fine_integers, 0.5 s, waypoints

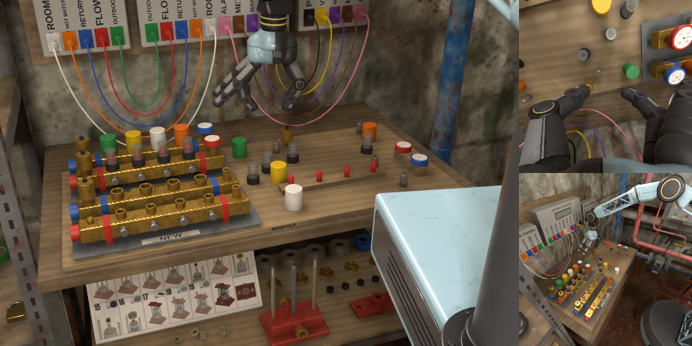R 902 271 145, 0 5 -100, 5 100 5, 55, tips 0 -40 176, 30 123 159, 0 38 178, -30 125 157. Camera -328 396 630, 88 -7 -48, -9 -100 -2
90244,27132,14454,780,31359,822,5480,0,-4015,17567,3034,12293,15863,0,3795,17792,-3034,12458,15706

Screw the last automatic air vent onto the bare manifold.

93555,22356,10433,-5535,30946,850,5550,0,-4009,17554,3034,12518,15682,0,3763,17806,-3034,12373,15804
